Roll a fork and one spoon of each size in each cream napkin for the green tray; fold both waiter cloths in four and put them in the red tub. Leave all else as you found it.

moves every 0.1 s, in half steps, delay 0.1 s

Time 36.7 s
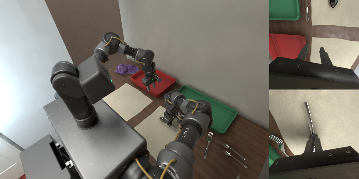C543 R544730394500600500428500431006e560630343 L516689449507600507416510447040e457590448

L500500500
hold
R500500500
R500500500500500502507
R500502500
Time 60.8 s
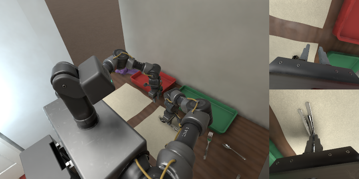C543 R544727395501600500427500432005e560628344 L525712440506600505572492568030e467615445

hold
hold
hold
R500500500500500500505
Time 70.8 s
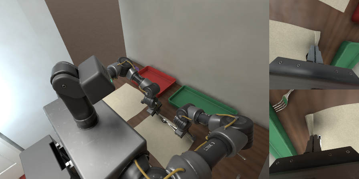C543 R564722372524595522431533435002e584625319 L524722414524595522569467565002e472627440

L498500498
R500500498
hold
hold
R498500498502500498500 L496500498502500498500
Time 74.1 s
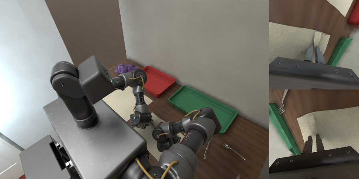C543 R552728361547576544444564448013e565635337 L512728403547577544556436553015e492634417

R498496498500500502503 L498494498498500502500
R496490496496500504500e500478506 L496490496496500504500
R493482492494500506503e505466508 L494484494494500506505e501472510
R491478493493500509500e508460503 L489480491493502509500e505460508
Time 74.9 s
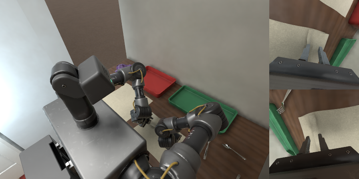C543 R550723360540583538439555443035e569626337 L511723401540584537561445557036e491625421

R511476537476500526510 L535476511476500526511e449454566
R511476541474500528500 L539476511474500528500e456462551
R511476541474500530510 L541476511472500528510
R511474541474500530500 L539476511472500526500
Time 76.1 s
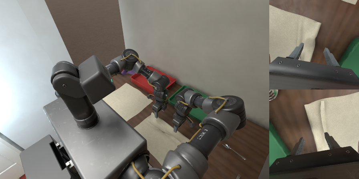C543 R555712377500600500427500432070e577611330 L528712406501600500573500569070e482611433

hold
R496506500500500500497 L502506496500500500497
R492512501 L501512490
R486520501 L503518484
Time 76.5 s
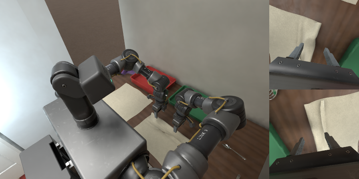C543 R555712377500600500427500432067e577611330 L528713406500600500573500569068e482611433

R482524501500500498495e487512515 L503524482502500500495
R482528501 L504528480e515516483
R484528501 L503528482
R490528501 L503526488
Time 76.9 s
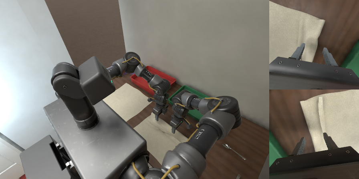C543 R552716377500600500427500432062e575613332 L528717403500600500573500568062e484614430

R494530500 L502528494
R498528500 L500528498500502500500
R500528500 L500528500
R500528500 L500528500
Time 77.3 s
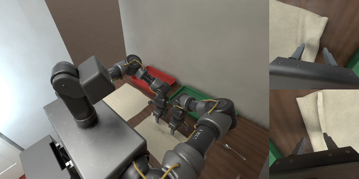C543 R551722378500600500427500432062e574617333 L528722401500600500573500568062e486618428

R500526500 L500528500
R500526500 L500528500
R500526500 L500526500
R500522500 L500522500
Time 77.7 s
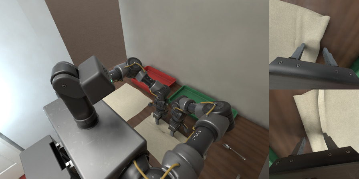C543 R551728378501600500427500432062e573621334 L529728401500600500573500568062e486622427

R500516500 L498516500
R500510500 L500508500
hold
hold
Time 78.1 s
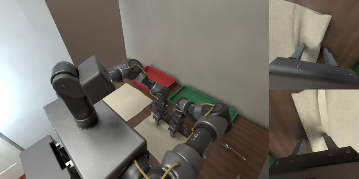C543 R551731378500600500427500432062e572624334 L528730401500600500573500568062e486624427

hold
hold
hold
hold
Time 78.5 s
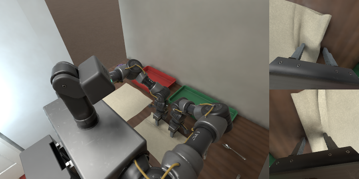C543 R551731378501600500427501432062e572624334 L528730401500600500573500568062e486624427

hold
hold
hold
R500500500500500500496 L500500500500500500496
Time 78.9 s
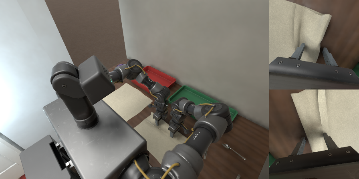C543 R551731378501600500427501432062e572624334 L528730401500600500573500568062e486624427

hold
R500500500500500500495
L500500500500500500496
L500500500500500500496
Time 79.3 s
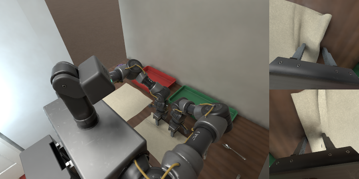C543 R551731378501600500427501432053e572624334 L529730401500600500573500568055e486624427

hold
R500498500500500500496 L500500500500500500496
hold
R500500500500500500496 L500500500500500500495
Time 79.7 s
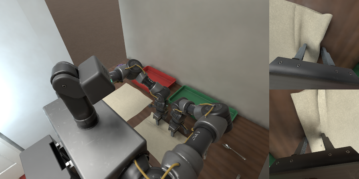C543 R551730378501600500427500432049e572624334 L529730401500600500573500568050e486624427

hold
R498500500500500500496 L500500500500500500496
hold
R500498500500500500496 L498500500500500500496
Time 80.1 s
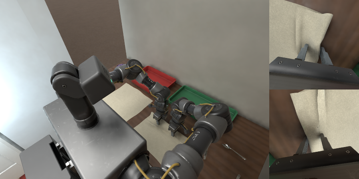C543 R551731378500600500427500432041e572624334 L529730401500600500573500568041e486624427

hold
L500500500500500500497
hold
hold
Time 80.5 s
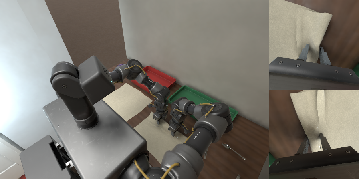C543 R551730378500600500427500432037e572624334 L528730401500600500573500568035e486624427

hold
hold
hold
L500500500500500500503
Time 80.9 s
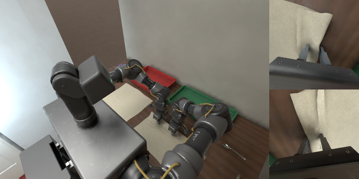C543 R551730378500600500427500432037e572624334 L528730401500600500573500568035e486624427

hold
hold
L498500498500500500497
hold
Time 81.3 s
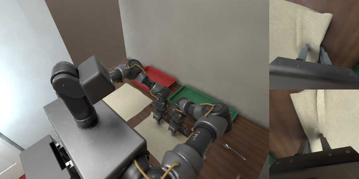C543 R551730378500600500427500432037e572624334 L529730401500600500573500568038e486624427

hold
L500500500
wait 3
L500500500500500500503
hold
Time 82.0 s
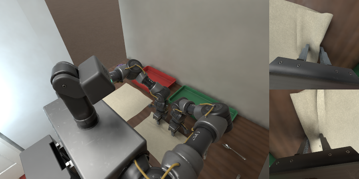C543 R551730378500600500427500432037e572624334 L528730401500600500573500568035e486624427

hold
L500500500500500500497
hold
hold
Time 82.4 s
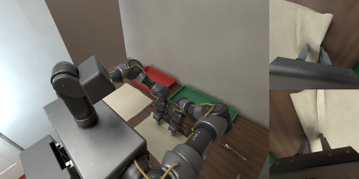C543 R551730378500600500427500432037e572624334 L528731401500600500573500568036e486625427

hold
hold
hold
hold
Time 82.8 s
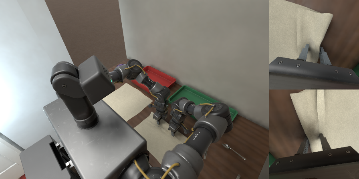C543 R551730378500600500427500432037e572624334 L528731401500600500573500568035e486625427

hold
hold
hold
hold
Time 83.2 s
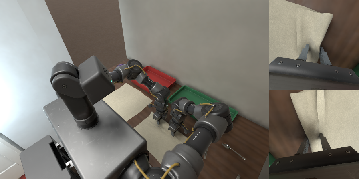C543 R551730378500600500427500432037e572624334 L528731401500600500573500568035e486625427

hold
hold
hold
hold
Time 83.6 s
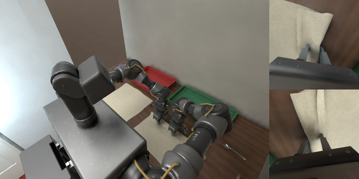C543 R551730378500600500427500432037e572624334 L528731401500600500573500568035e486625427

hold
hold
hold
hold
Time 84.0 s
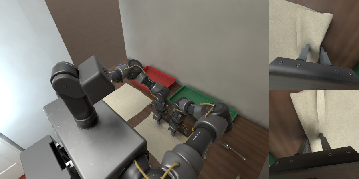C543 R551730378500600500427500432037e572624334 L528731401500600500573500568035e486625427

hold
hold
hold
hold
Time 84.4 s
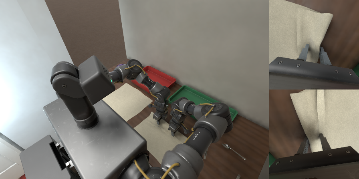C543 R551730378500600500427500432037e572624334 L528731401500600500573500568035e486625427

hold
hold
hold
hold
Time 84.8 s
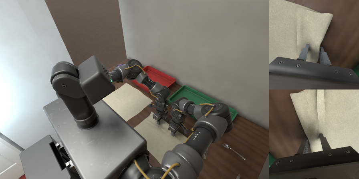C543 R551730378500600500427500432037e572624334 L528731401500600500573500568035e486625427

R500500500500500500496 L500500500500500500496
hold
R500500500500500500496
R498500498500500500496 L500500500500500500496
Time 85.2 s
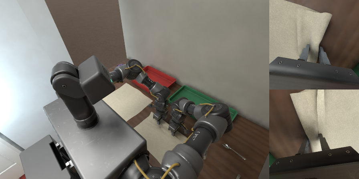C543 R551730378500600500427500432033e572624334 L528731401500600500573500568031e486625427

hold
R500500500500500500497
hold
R500500500
